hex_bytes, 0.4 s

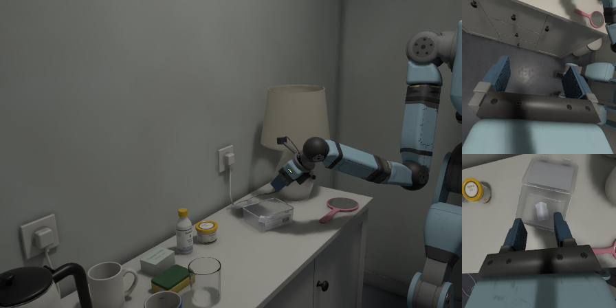R 149 492 1289, -54 74 39, 59 0 81, 50. L 547 325 854, -61 66 43, 54 -5 84, 94. Camera 647, -1 29 96, 100 3 0

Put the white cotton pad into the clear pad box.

done
